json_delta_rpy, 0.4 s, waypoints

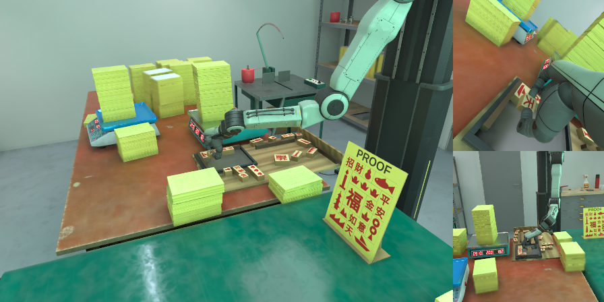R 522 -433 837, -2 -21 -98, -9 -97 21, 13, tips 23 34 128, 24 78 130, 8 54 76, -13 51 68. Base. Camera 1111 614 1439, -48 -76 -44, -83 55 -4

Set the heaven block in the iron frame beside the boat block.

{"arm": {"position": {"x": 13.9, "y": -3.8, "z": 1.2}, "rotation": {"roll": -0.8, "pitch": 0.0, "yaw": -8.6}, "grip": 0.00, "thumb": {"thumb_x": 0.8, "thumb_y": 9.1, "thumb_z": -3.2}, "index": {"index_x": 1.7, "index_y": -10.3, "index_z": -4.4}, "middle": {"middle_x": 0.0, "middle_y": -0.8, "middle_z": 0.5}, "ring": {"ring_x": 0.1, "ring_y": -0.8, "ring_z": 0.4}}}
